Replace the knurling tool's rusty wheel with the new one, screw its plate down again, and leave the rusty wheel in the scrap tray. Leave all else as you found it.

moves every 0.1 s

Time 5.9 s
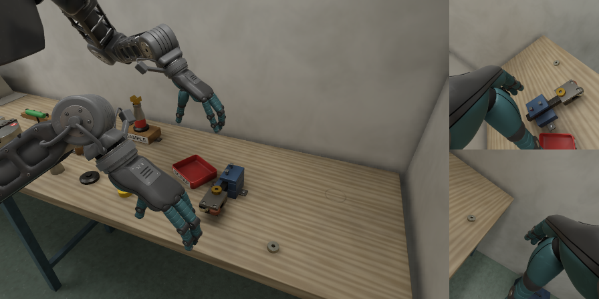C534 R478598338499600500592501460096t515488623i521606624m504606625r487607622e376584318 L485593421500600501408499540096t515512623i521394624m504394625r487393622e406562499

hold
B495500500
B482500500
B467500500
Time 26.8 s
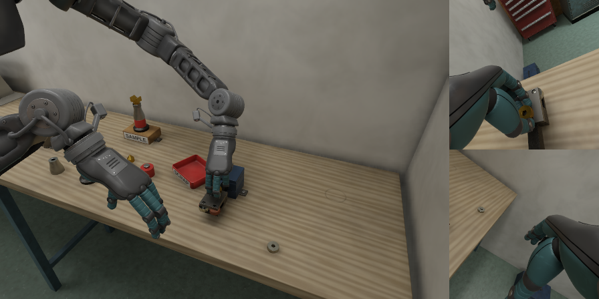C534 R463598344499600500592501460096t515488623i521606624m504606625r487607622e361584324 L497629396500600501506499600020t515471624i524437625m506435626r490459559e450551484

L500499499499456499500t500490497m500507497e475509521
L500499499499457500500t500492498i499505499m500506498r500499498e464526510
L500499499499456500500i499505499r500499499e458536500
L501499500500455500500t501493498i499503499
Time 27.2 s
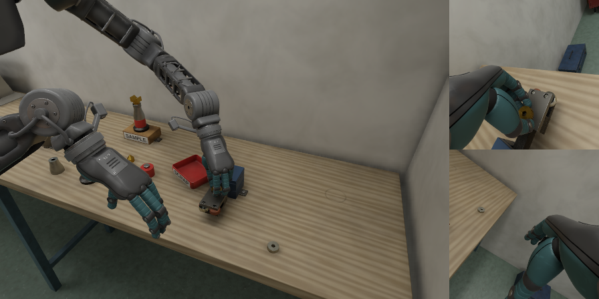C534 R463598344499600500592501460096t515488623i521606624m504606625r487607622e361584324 L497629395499600500447500585021t514471624i524437625m506434626r490458556e438559489

L501499500500455500500r499499499
L501499499500450500500m500505498
L501499499500443499500i499504499m500506497
L501499500501438499500t501489498i499506499m500508497
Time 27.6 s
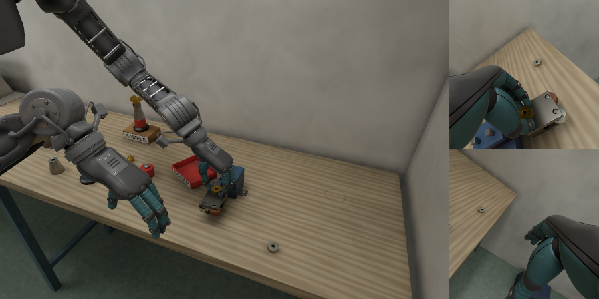C534 R463598344499600500592501460096t515488623i521606624m504606625r487607622e361584324 L497629395500600499404500528021t515472624i524437625m507435625r489457556e423573480

L502499500501436500500t501488497i499507498
L502499500501436500500t501487497m499509497e487522429
L501499500501436500500t500489497i499506498m499507497e511507440
L501499500501437500500t500494499i500502500m500503499e524497446
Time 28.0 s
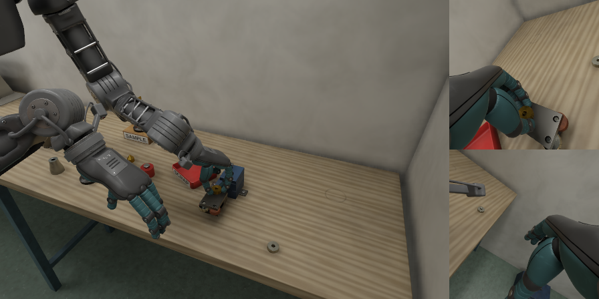C534 R463598344499600500592501460096t515488623i521606624m504606625r487607622e361584324 L497629395500600499418499442020t515472624i524437625m506435625r489457556e417583454

L501499501501437500500t500501500i500499500m501500500
L500499499501452500500t500502500i500497500m501497500
L499499499501476500500t501503500i500495500m500495500
Li500496500m500496500
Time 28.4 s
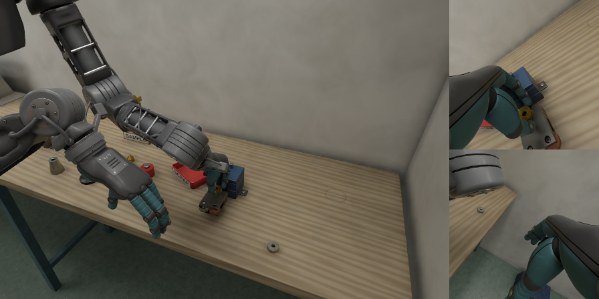C534 R463598344500600500592501460096t515488623i521606624m504606625r487607622e361584324 L497628395500600500461500408027t515475624i524434625m507431626r489457556e422580436

Lm500498500
Li500497500m500499500r500502504
Lt500501500r500501505
L500500500500506500500m499500500r501501505
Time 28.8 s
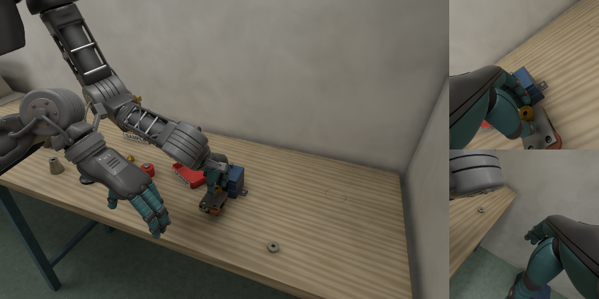C534 R463598344499600500592501460096t515488623i521606624m504606625r487607622e361584324 L497628395500600500460501408031t516476625i524430625m507429626r489458560e422580436

L500500500499527500500t499501500r501501506e497504531
L499501500500549500500
L498501502501561500500r500501504
L498501500500564500500e499492573
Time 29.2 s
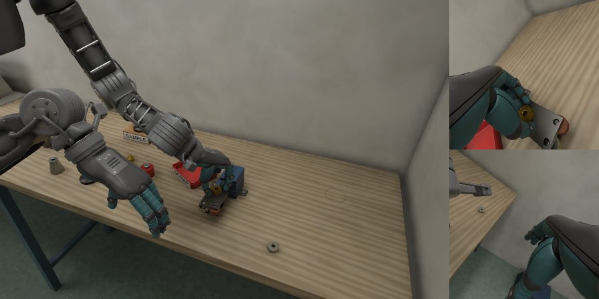C534 R463598345499600500592501460096t515488623i521606624m504606625r487607622e361584324 L497629395500600501412500453032t515477625i524430625m506429626r490460565e421581453

L499499500500565500500
L499499501500564500500
L498499501499564500500e522465563
L499500501499562500500
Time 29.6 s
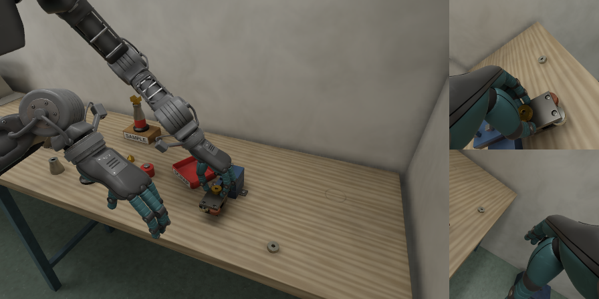C534 R463598344499600500592501460096t515488623i521606624m504606625r487607622e361584324 L496629395500600501408499539032t515477625i524430625m506429626r490460566e426572480

L501499502499556500500
L501499501499548500500
L501499501499544500500
L501499502499541500500
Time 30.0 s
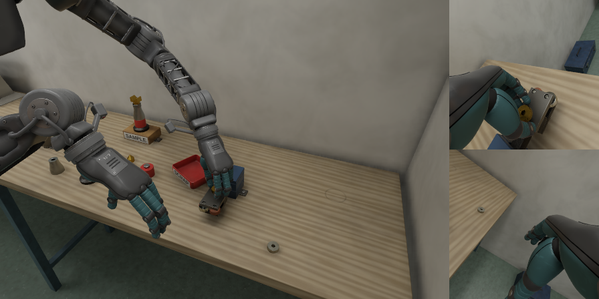C534 R463598344500600500592501460096t515488623i521606624m504606625r487607622e361584324 L496629396500600501453499588032t515477625i524430625m506429626r490460566e439557491

L503499502499539500500
L502499501500539501500
L502499500500541500500
L502499499499545500500
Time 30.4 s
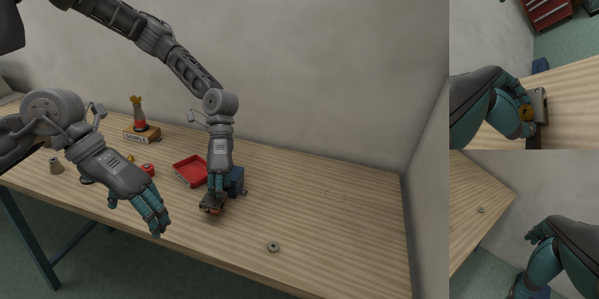C534 R463598344500600500592501460096t515488623i521606624m504606625r487607622e361584324 L497629396500600501507499600032t515477625i524430625m506429626r490460566e448552487

L502500500499548500500
L501500499500555500500
L501500499501560499500e529495446
L501500498501563500500e530487440
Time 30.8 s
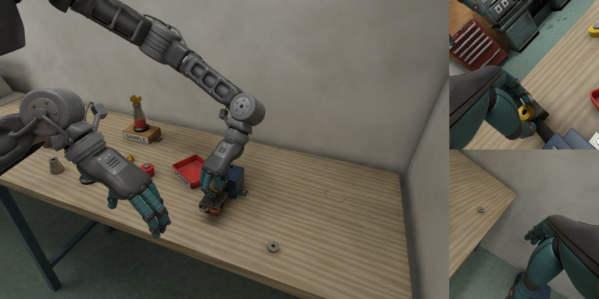C534 R463598344500600500592501460096t515488623i521606624m504606625r487607622e361584324 L497629396500600500575500566032t515477625i524430625m506429626r490460566e456553470

L502499499501564500500
L501500500501564499500
L500500499501564499500t500494500i500505500m500506500
L500501500501564499500
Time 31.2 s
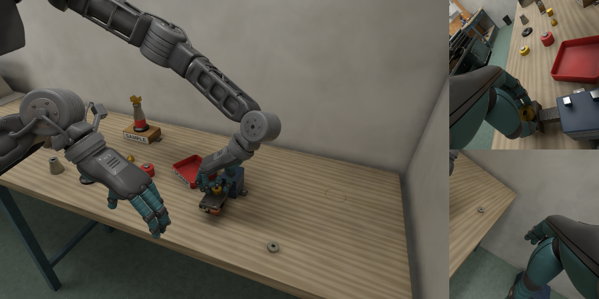C534 R463598344499600500592501460096t515488623i521606624m504606625r487607622e361584324 L498628396500600499599500483027t515474625i524432626m506432626r490460566e463548447

L501500500501549499500i500505500m500506500e506490473
L500501501501505499500t500497499i499502499m500502499
L501501502501462500500t501491497i499505498m500504497r500499498
L500501503501440501500t501485495i499508497m500507496r500500497
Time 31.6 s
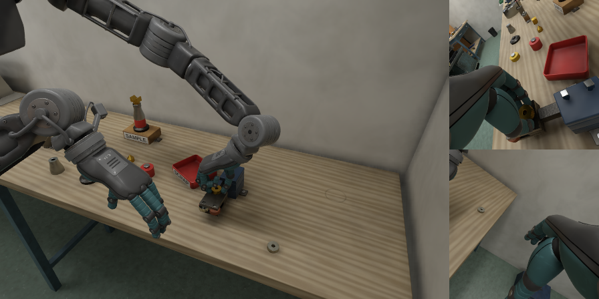C534 R463598344499600500592501460096t515488623i521606624m504606625r487607622e361584324 L498629396500600500599500489021t514471624i524435625m506434625r490459565e464546444

L500500501500436500500t503485496r500500497
L499499501500436500500i499506499r500500497e485510560
L499499501499436500500t503485496i498506499m499508498r500500497
L499499500499436501500r500500497
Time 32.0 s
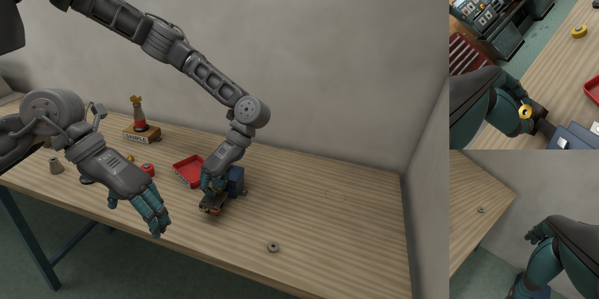C534 R463598344500600500592501460096t515488623i521606624m504606625r487607622e361584324 L497629396500600501572499570020t515470624i524435625m506435625r490460561e459551465

L499499500499438500500i499507498r500500497
L499499500499444500500e477497548
L499499500499450500500t502487496r500499497
L499500499499455500500e482498529
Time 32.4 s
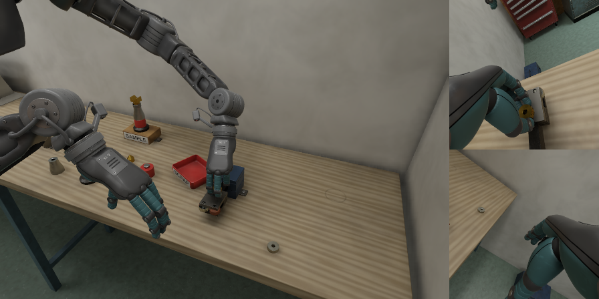C534 R463598344499600500592501460096t515488623i521606624m504606625r487607622e361584324 L497629396500600501504499600020t515470624i524435625m505435625r490459557e451551485

L499500499499458500500e478508520
L499499499499461500500t502488496i499506498m500506497r500499499
L499499499499461500500e478514508
L499499498500460500500
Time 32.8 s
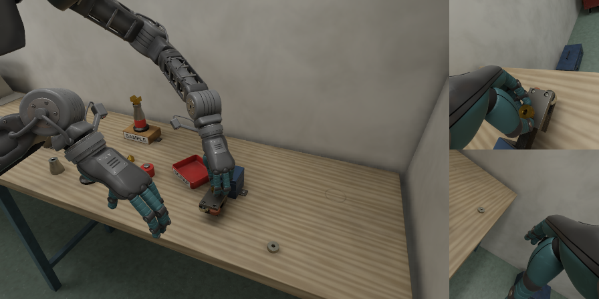C534 R463598344500600500592501460096t515488623i521606624m504606625r487607622e361584324 L497629396499600500450499587020t515470624i524435625m506435625r490458556e443554491

L499499498500459500500t502486496i498507498m500507497r500499500
L500499498500456499500
L500499498500449499500
L501499498500441499500
